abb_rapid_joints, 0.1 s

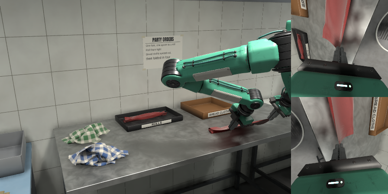R joints 75 33 -128 140 16 -93 36, 362 -150 86, 56 -4 -83, 83 -6 56, 2. L joints 76 33 -126 138 16 -86 27, 381 124 87, 55 -6 -83, -83 6 -56, 2. Torso joints 781. Base. Camera -411 1031 567, 85 -46 -27, -48 -88 -3
T_ROB_R: MoveAbsJ [74.5,33.5,-127.7,139.9,16.4,-92.9,35.7], vmax, fine, tool0;
T_ROB_R: g_MoveTo 2.0;
T_ROB_L: MoveAbsJ [75.9,33.4,-126.3,137.9,15.8,-85.6,27.2], vmax, fine, tool0;
T_ROB_L: g_MoveTo 1.9;
Set_torso [780.9];
Set_base [0.0,0.0,0.0];

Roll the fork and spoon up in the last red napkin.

T_ROB_R: MoveAbsJ [72.4,32.6,-128.6,138.5,14.1,-93.2,36.4], vmax, fine, tool0;
T_ROB_R: g_MoveTo 4.0;
T_ROB_L: MoveAbsJ [73.9,33.3,-127.6,136.8,12.7,-85.9,27.7], vmax, fine, tool0;
T_ROB_L: g_MoveTo 4.0;
